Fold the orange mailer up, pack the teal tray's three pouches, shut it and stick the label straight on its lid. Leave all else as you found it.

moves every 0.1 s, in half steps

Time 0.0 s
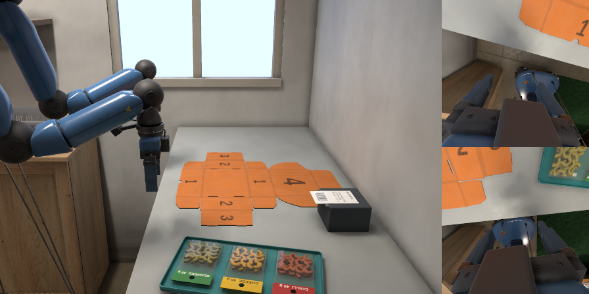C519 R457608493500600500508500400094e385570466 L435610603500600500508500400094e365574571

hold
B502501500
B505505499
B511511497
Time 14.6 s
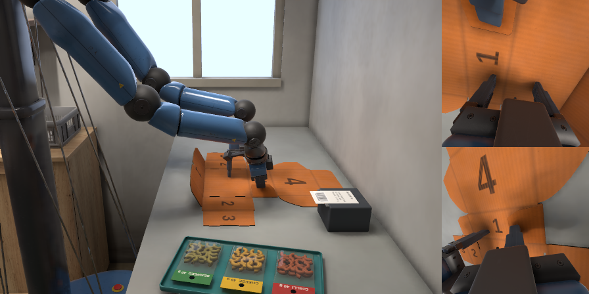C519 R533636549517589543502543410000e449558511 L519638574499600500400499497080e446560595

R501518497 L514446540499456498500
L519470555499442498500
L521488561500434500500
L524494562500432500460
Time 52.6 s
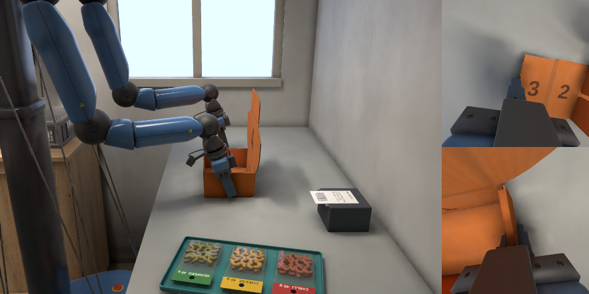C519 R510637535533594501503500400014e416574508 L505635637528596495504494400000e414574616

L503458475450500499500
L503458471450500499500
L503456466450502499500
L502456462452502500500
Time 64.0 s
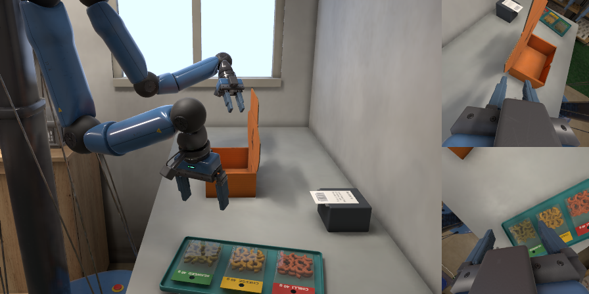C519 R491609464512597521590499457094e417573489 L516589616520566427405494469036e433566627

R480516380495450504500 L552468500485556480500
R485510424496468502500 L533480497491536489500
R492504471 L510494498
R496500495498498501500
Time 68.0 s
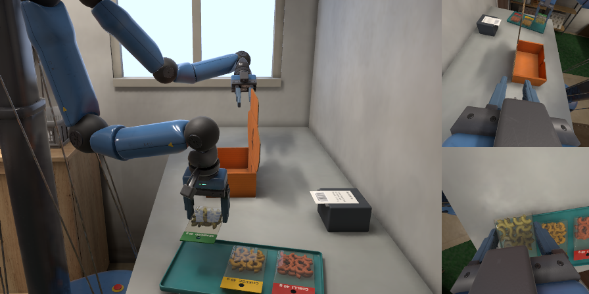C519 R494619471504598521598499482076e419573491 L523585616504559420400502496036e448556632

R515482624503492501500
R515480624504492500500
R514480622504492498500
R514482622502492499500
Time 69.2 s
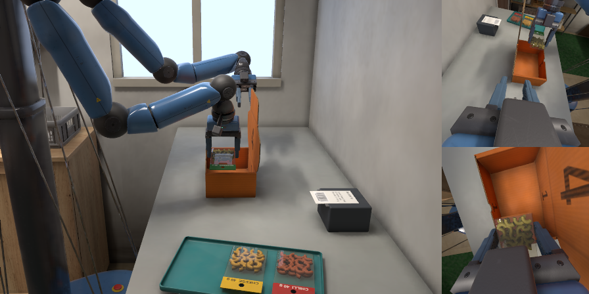C519 R502610549500597525600500499076e429570512 L523585616504559420400502496036e448556632

R515516624502492499500
R511516599504494498500
R506508550
R503502512
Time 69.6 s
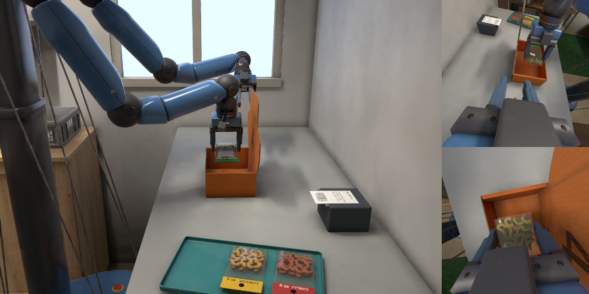C519 R505613572499597526600500503076e434566521 L524585617504559420400502496036e448556632

hold
hold
hold
R503540497496500502500
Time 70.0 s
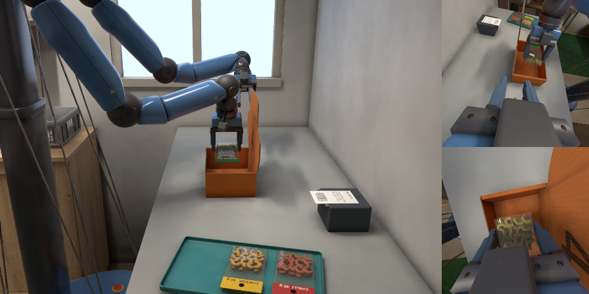C519 R505613572500596526600500503076e434566521 L523585616504559420400502496036e448556632

R504580494494500500500
R504594494493500499500
R504588494495500498500
R502564495497500499500
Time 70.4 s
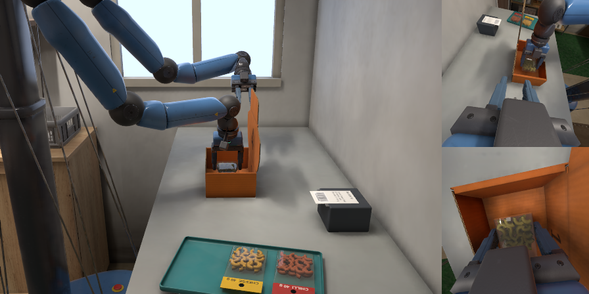C519 R506629571499598522600500503076e436565522 L523585617504559420400502496036e448556632

R501540497498500501515
R500518500
hold
hold
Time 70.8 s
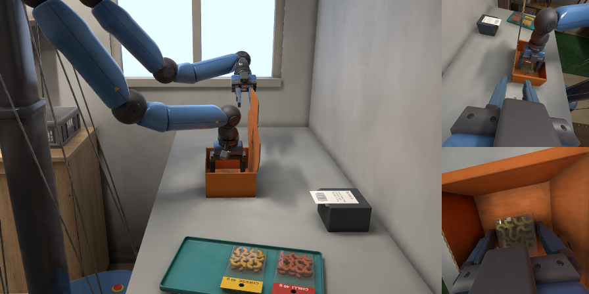C519 R506637570499598521600500503091e437564522 L523585616504559420400502496036e448556632

R500492500
R500458500502500499500
R498420501504500498503
R494394492506502500500
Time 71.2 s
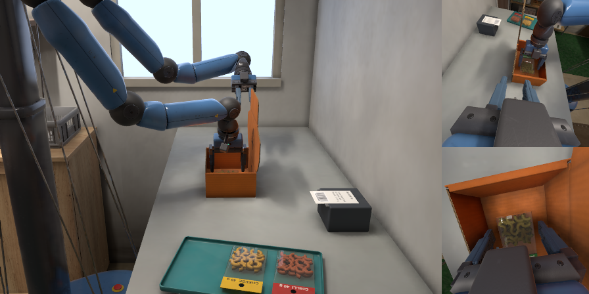C519 R506631570499598522600500504094e435565521 L524585616504559420400502496036e448556632

R491388473507502501500
R481414434504502500500
R473448399501506502500
R470470378499506503500
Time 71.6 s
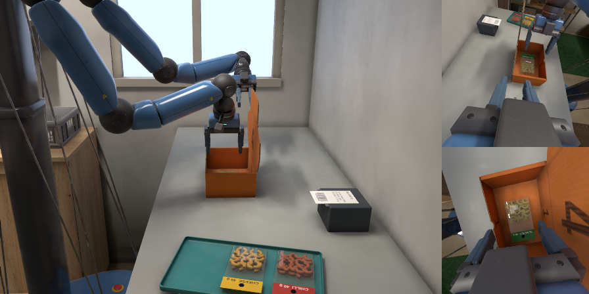C519 R503610557500597525600499500094e429569514 L523585617504559419400502496036e448556632

R477478373498506501500
R489488370498508501500
R500494370498508501500
R509500371498506501500
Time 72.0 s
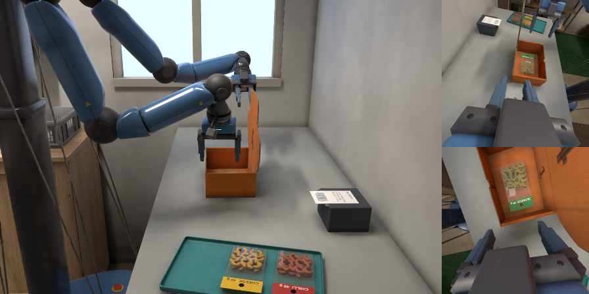C519 R500606529502597525600499495094e423572505 L523585616504559420400502496036e448556632

R514504368496506502500
R519506369496506502500
R521508370498508501500
R523510369498508501500
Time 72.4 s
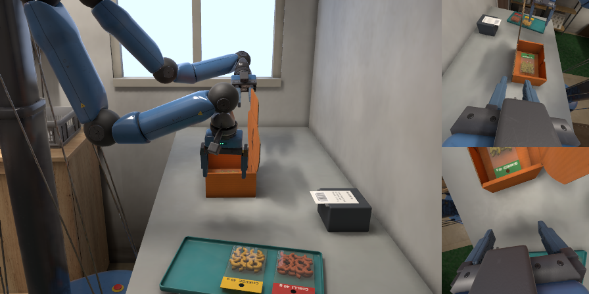C519 R503607505502597524600500491094e426571497 L523585617504559420400502496036e448556632

R523510369496506500500
R523508369496506500500
R523508369498508501500
R523508369497508499500
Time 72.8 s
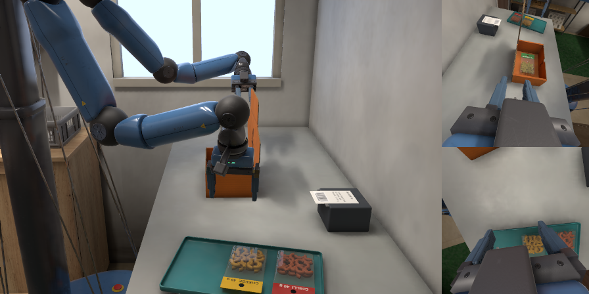C519 R509610473503597523599501485094e434567487 L523585616504559420400502496036e448556632

R523508369497506499500
R523508369496506500500
R519508379496506500500
R512504426
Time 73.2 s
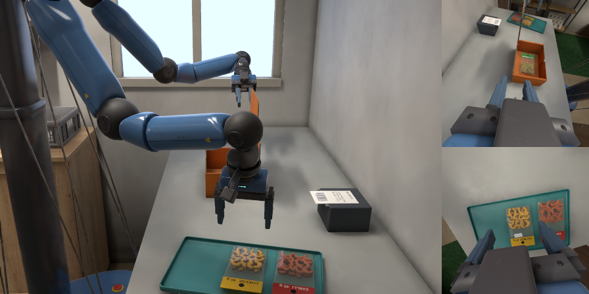C519 R514611448504598521598500481094e443558473 L523585616504559420400502496036e448556632

R504500474
R499498498500502500500
R498498501
hold
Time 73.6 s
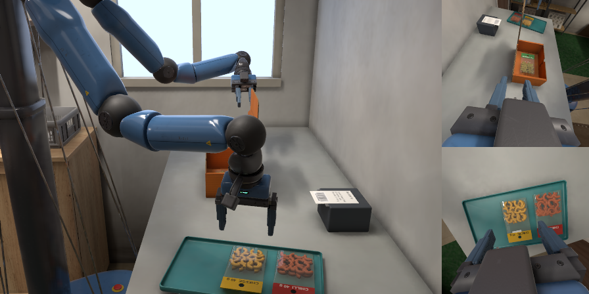C519 R515612442504598521598500480094e444556471 L523585616504559420400502496036e448556632

R501506502
R504544509
R505582517
R505592522
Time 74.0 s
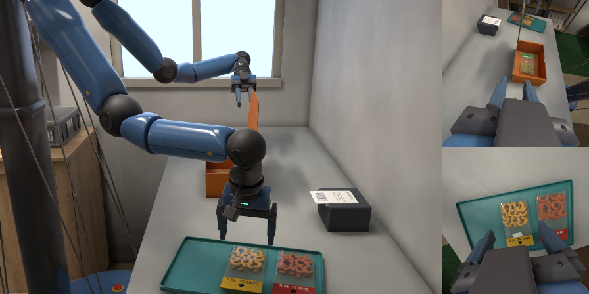C519 R516621444504598521598500480094e445557472 L523585616504559420400502496036e448556632

R504584520
R504566514
R500546506497500499481
R499524503
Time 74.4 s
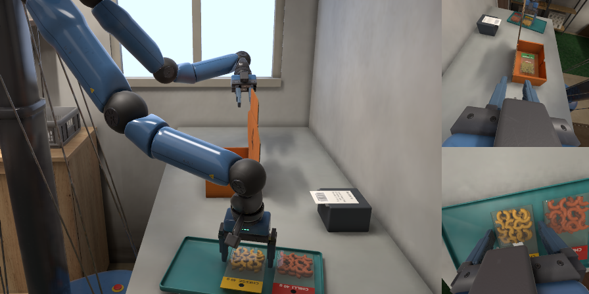C519 R516635447504598521598500480094e447555472 L524585616504559420400502496036e448556632

R500506500
hold
hold
hold
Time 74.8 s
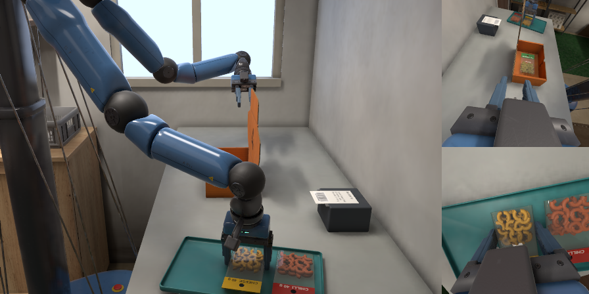C519 R516637447504598520598500480078e447555472 L523585616504559420400502496036e448556632

R500492500
R499462498
R497430503
R491418536502498499500
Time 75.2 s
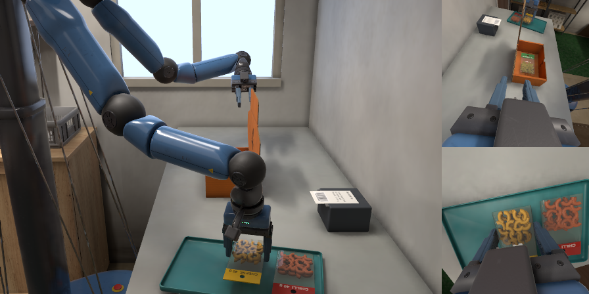C519 R516629447505598520598500480076e445557474 L524585616504559420400502496036e448556632

R483420574503496501500
R477440605503494501500
R476460623503492501500
R474468630503492501500
